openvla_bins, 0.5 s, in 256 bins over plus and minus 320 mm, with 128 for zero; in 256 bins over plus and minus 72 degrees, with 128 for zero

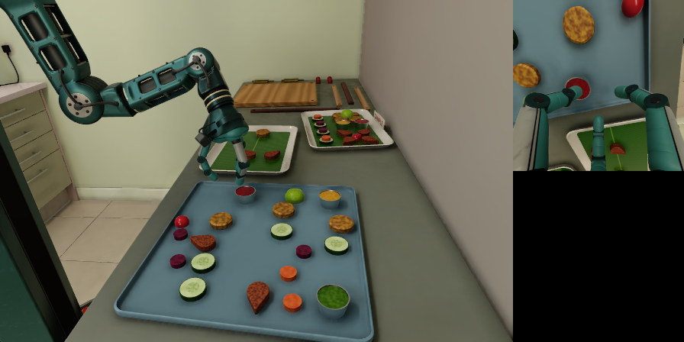R -60 5 789, 6 88 47, -58 -35 73, 58, tips 0 -37 152, 32 19 153, -32 19 153. Base. Camera 427, -6 -89 -46

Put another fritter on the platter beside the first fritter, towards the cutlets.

123 149 96 126 103 115 100 128 128 128 128 128 128 128 128 128 128 128 128
